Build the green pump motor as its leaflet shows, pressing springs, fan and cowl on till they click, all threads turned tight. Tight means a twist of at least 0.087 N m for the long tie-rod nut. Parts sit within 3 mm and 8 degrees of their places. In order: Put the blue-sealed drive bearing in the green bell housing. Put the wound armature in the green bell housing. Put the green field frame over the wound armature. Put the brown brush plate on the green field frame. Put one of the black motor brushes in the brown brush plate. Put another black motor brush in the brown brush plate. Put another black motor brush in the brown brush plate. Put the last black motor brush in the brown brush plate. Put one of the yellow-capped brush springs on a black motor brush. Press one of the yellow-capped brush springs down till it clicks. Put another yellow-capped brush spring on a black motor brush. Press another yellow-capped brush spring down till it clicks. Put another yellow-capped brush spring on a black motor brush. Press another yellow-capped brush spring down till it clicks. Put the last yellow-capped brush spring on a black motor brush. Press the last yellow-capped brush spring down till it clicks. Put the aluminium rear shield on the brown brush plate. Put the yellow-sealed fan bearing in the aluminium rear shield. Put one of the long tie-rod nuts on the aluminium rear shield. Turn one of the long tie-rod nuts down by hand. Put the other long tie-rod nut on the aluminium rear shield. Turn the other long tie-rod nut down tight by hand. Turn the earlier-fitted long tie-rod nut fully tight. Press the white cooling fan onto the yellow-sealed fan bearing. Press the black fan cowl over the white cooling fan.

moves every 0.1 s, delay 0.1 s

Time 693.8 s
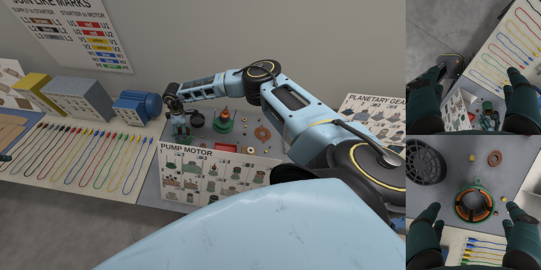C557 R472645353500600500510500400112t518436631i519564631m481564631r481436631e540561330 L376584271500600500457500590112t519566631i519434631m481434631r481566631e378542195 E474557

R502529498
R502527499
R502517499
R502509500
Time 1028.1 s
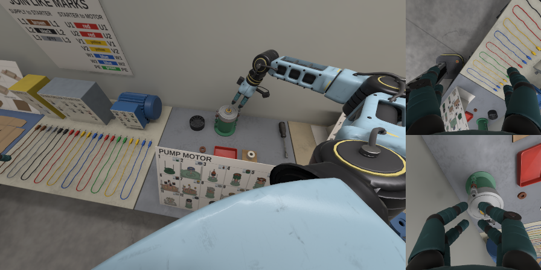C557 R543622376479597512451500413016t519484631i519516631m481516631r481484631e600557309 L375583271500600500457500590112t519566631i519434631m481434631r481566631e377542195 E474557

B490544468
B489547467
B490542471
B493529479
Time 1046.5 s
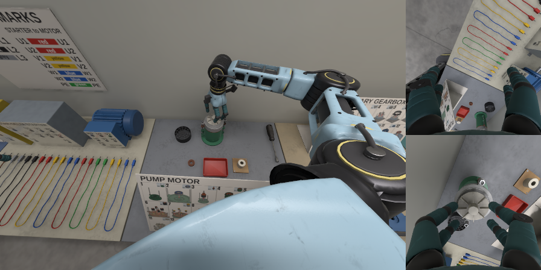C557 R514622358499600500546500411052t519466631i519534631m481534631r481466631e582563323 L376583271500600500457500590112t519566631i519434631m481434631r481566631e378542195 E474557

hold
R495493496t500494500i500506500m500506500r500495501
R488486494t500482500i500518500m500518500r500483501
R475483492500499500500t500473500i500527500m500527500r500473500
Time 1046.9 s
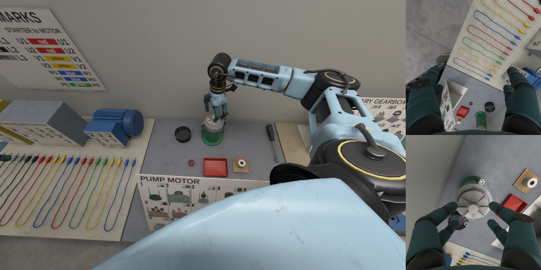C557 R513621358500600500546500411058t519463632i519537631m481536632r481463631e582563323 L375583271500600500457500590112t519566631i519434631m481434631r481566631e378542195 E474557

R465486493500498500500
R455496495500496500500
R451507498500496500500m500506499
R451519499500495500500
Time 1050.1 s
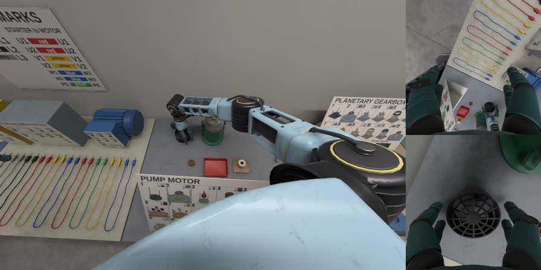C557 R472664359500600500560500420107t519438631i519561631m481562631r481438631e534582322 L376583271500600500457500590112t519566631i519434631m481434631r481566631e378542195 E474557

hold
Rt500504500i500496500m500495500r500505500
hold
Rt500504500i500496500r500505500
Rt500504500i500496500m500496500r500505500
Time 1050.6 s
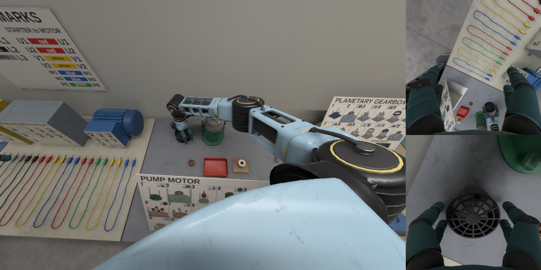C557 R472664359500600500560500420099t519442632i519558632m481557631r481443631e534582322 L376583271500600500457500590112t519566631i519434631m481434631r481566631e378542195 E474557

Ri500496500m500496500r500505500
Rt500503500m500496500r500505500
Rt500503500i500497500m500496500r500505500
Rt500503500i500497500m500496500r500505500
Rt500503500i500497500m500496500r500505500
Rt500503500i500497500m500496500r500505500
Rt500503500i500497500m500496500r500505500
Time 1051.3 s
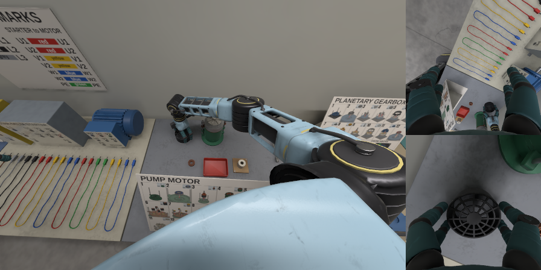C557 R472664359500600500560500420086t519449632i519551632m481550631r481452631e534582322 L376583271500600500457500590112t519566631i519434631m481434631r481566631e378542195 E474557

Rt500503500i500497500m500501500r500501500
Rt500504500i500496500m500501500r500499500
Ri500501500r500500501
Rt500500499
Rt500507500i500487500m500487500r500514500
Rt500516500i500472499m500473499r500528498
Rt500523498i500462495m500463495r500537493
R501491499m500464496r500537494
R501478498
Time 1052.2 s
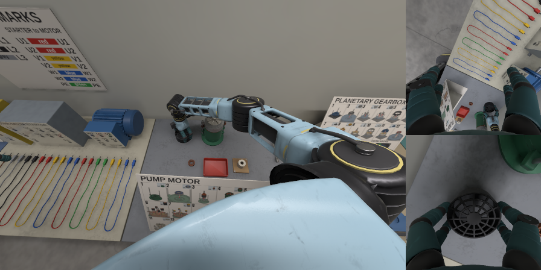C557 R472664359500600500560500420077t519455631i519548631m481548631r481454631e534582322 L376583271500600500457500590112t519566631i519434631m481434631r481566631e378542195 E474557

R500461496
R500446492
R503437488
R509432487500498500500
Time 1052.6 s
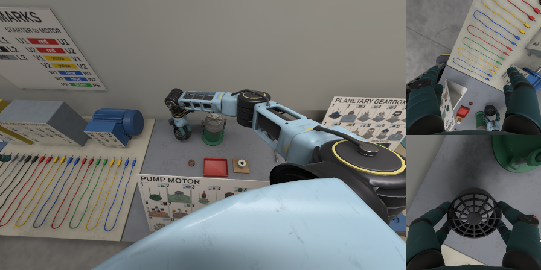C557 R472653357500600500560500420077t519455631i519548631m481548631r481455631e539578325 L376583271500600500457500590112t519566631i519434631m481434631r481566631e378542195 E474557

R518433488500496500500
R528436489499494500500
R537441490499493500500
R546447491499492499500
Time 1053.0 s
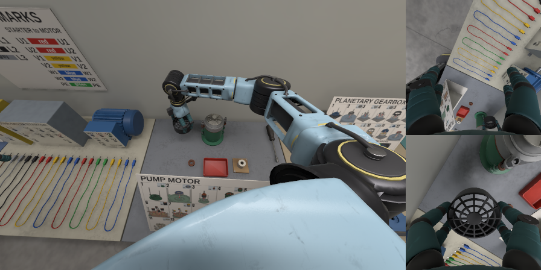C557 R476630354499600501563501422077t519455631i519548631m481548631r481455631e550570329 L376583271500600500457500590112t519566631i519434631m481434631r481566631e378542195 E474557

R554455493499491499500
R560464496499491499500
R563477503498493500500
R563491511499495500500
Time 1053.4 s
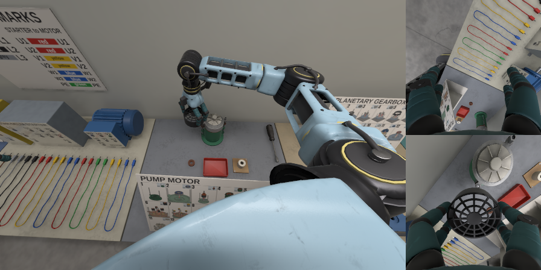C557 R493614351499600501570501428077t519455631i519548631m481548631r481455631e567563329 L376583271500600500457500590112t519566631i519434631m481434631r481566631e378542195 E474557

R554504517499497499500
R540513519
R524513516
R512508510
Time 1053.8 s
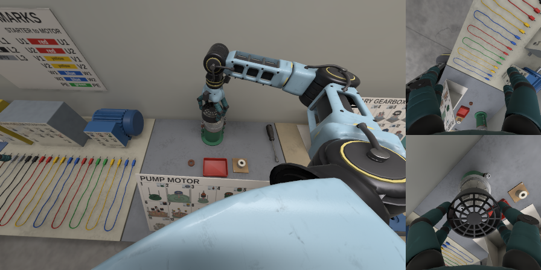C557 R511614356499600500573500432077t519455631i519548631m481548631r481455631e581561324 L375583271500600500457500590112t519566631i519434631m481434631r481566631e377542195 E474557

hold
hold
hold
hold
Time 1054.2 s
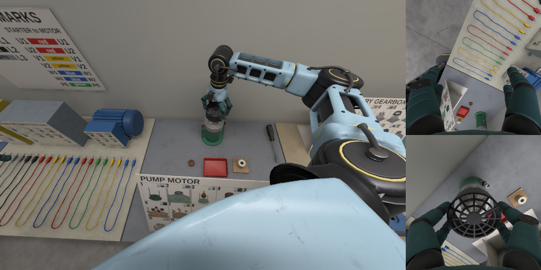C557 R514616358500600500573500432077t519455631i519548631m481548631r481455631e582561323 L376583271500600500457500590112t519566631i519434631m481434631r481566631e378542195 E474557

R500510499
R499520500e497503501
R499528499
R500528499
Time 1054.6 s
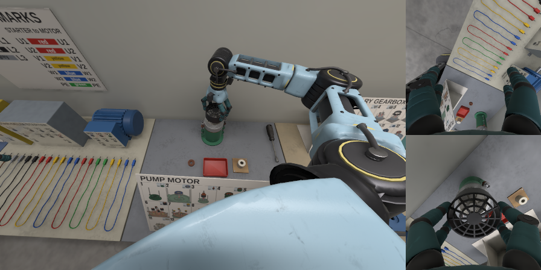C557 R514619358500600499573499432077t519455631i519548631m481548631r481455631e582562323 L375583271500600500457500590112t519566631i519434631m481434631r481566631e378542195 E474557

R501523499
R501516499
R501509499
hold
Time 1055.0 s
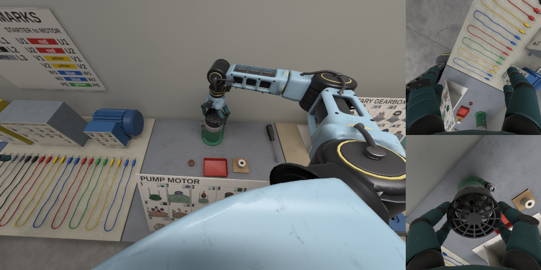C557 R514627358500600499573499432077t519455631i519548631m481548631r481455631e581564323 L376583271500600500457500590112t519566631i519434631m481434631r481566631e378542195 E474557

hold
hold
R501504499t499526497i501457492m501458492r501543490
R501507499t499536493i501443483m501444483r501556481
R501510499t499538492i501441481m501442481r501558479
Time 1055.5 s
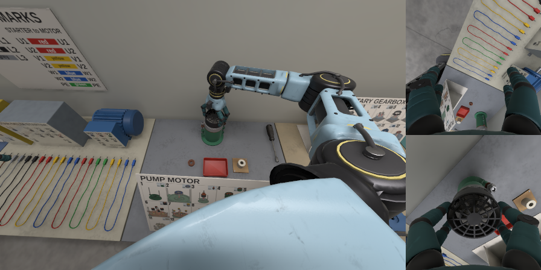C557 R514628359500600500573500432076t519456631i519548631m481548631r481455631e581564323 L375583271500600500457500590112t519566631i519434631m481434631r481566631e378542196 E474557

R501513499m501441481
R501514499
R502515499499500500500
hold
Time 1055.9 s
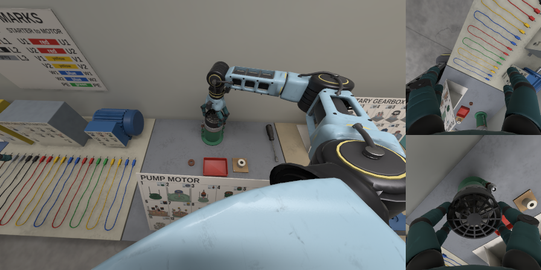C557 R513629360500600500573500432076t519456631i519548631m481547631r481456631e580565324 L375583271500600500457500590112t519566631i519434631m481434631r481566631e378542197 E474557

R502514499
R502510499
R502505499
R502500499
R502497499
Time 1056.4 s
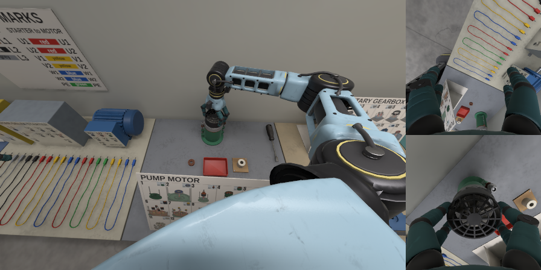C557 R513628360500600500573499432076t519456631i519548631m481547631r481456631e580565324 L375583271500600500457500590112t519566631i519434631m481434631r481566631e378542197 E474557

R502496499
hold
hold
Rt500529496i500453490m500453490r500546488
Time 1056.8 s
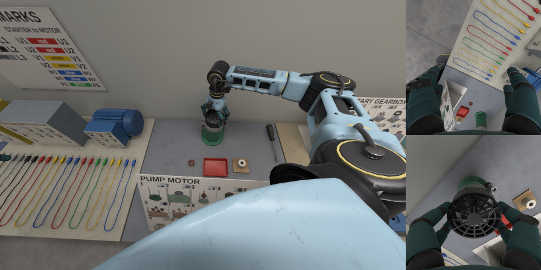C557 R514628358500600499573499432076t519456631i519548631m481547631r481455631e581564323 L376583271500600500457500590112t519566631i519434631m481434631r481566631e378542195 E474557

Rt500510500i500483500m500483500r500517499
R501497499t500499500i500501500m500501500r500499500
Rt500497500i500503500m500503500r500497500
Rt500496500i500505500m500505500r500496500
Rt499489500i500510500m500510500r500490500
Ri500508500m500508500r500490500
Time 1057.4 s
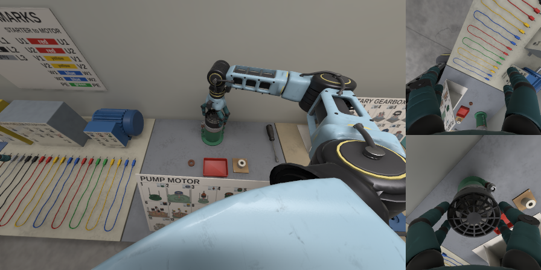C557 R514627358500600499573499432085t519451631i519552632m481552631r481451631e581564323 L376583271500600500457500590112t519566631i519434631m481434631r481566631e378542195 E474557

Rt499494500i500502500m500503500r500494500
R501499499t500499500
R501494499t500501500
R501488499
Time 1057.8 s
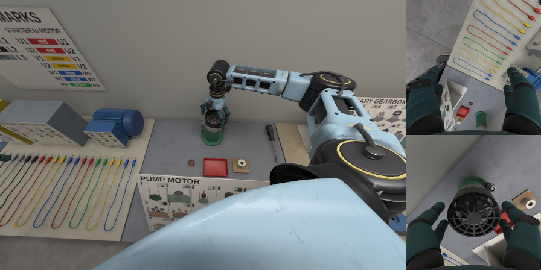C557 R514627358500600499573499432097t519443631i519557632m481557631r481443631e581564323 L376583271500600500457500590112t519566631i519434631m481434631r481566631e378542195 E474557

R501482499
R501479499
R501484499
R501491499
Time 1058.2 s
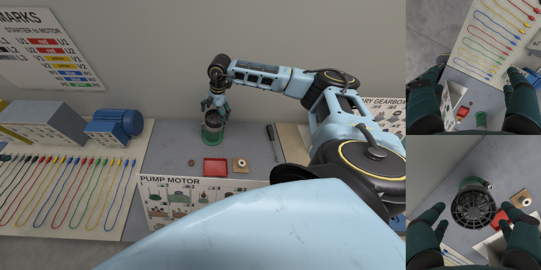C557 R514621358500600499573500432096t519444631i519556632m481557631r481443631e582563323 L376583271500600500457500590112t519566631i519434631m481434631r481566631e378542195 E474557

hold
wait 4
R500500499
hold
hold
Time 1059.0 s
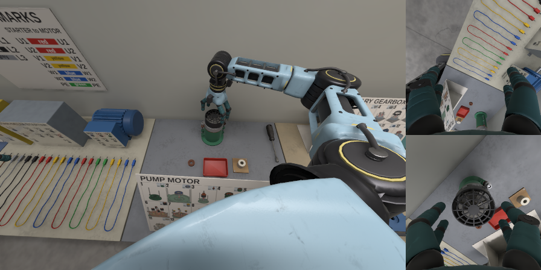C557 R514620358500600499573499432096t519444631i519556632m481557631r481443631e582562323 L376583271500600500457500590112t519566631i519434631m481434631r481566631e378542195 E474557

hold
R506490498500501500500
R513479498500503500500
R525468497500507500500
R535462497500511500500
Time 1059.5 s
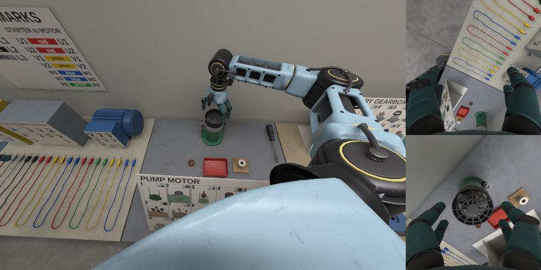C557 R515618358500600499572499431096t519444631i519556632m481557631r481443631e583561322 L376583271500600500457500590112t519566631i519434631m481434631r481566631e378542195 E474557

R543460497500514500500
R547459497500516500500
R548460496500517500500
R547459496500517500500
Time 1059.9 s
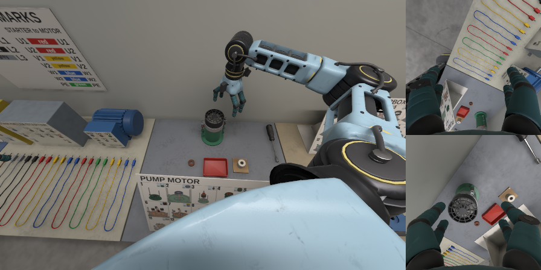C557 R528604357500600500561500421096t519444631i519556632m481557631r481443631e593556317 L375583271500600500457500590112t519566631i519434631m481434631r481566631e378542195 E474557

R544459494500515500500
R540460492499512500500
R532467491499508499500
R524474492
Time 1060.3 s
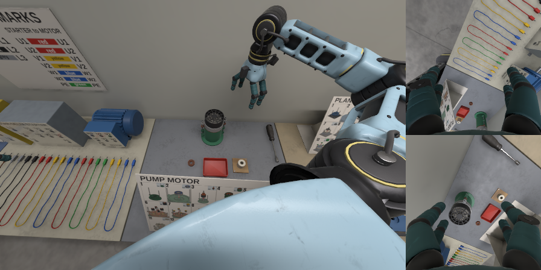C557 R543591356499600501546501411096t519444631i519556632m481557631r481443631e602551309 L375583271500600500457500590112t519566631i519434631m481434631r481566631e378542195 E474557

R514484494
hold
hold
hold
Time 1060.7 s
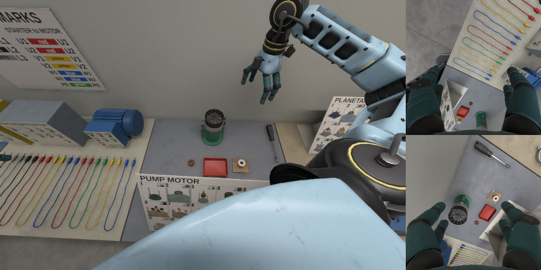C557 R549584354500600500543500410096t519444631i519556632m481557631r481443631e604549305 L375583271500600500457500590112t519566631i519434631m481434631r481566631e378542196 E474557

R500500499
hold
hold
hold
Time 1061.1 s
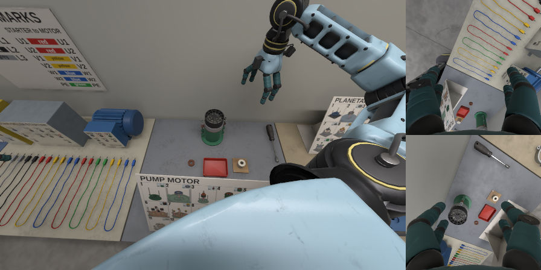C557 R549584354500600500543500410096t519444631i519556632m481557631r481443631e604549305 L375583271500600500457500590112t519566631i519434631m481434631r481566631e378542196 E474557

hold
hold
hold
hold
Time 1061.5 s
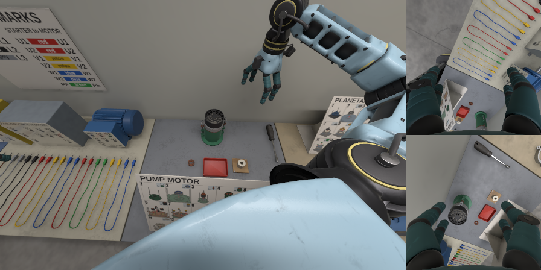C557 R549584354500600500543500410096t519444631i519556632m481557631r481443631e604549306 L375583271500600500457500590112t519566631i519434631m481434631r481566631e378542196 E474557

done
